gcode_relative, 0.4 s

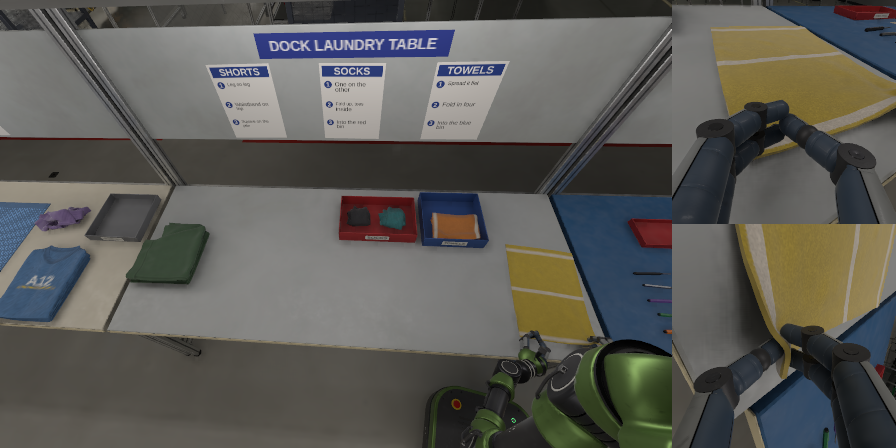R 408 -189 36, 70 12 -71, 70 12 71, 0, tips 0 -7 146, 12 6 148, -12 5 146. L 376 19 48, 89 -32 -31, -34 -94 0, 0, tips 0 5 144, 12 -5 146, -12 -6 146. Base. Camera -60 615 1248, 53 18 -83, 25 -97 -5

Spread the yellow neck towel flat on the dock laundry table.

T1 G91 G1 X0.0 Y0.0 Z0.0 A0.0 B0.0 C0.0 S32.5
T1 M100 (thumb) 0.0 -41.9 12.3
T1 M100 (index) 0.0 36.9 8.3
T1 M100 (middle) 0.0 35.2 7.9
T2 G91 G1 X0.0 Y0.0 Z0.0 A0.0 B0.0 C0.0 S45.4
T2 M100 (thumb) 0.0 25.2 1.5
T2 M100 (index) 0.0 -24.1 0.2
T2 M100 (middle) 0.0 -22.7 0.5
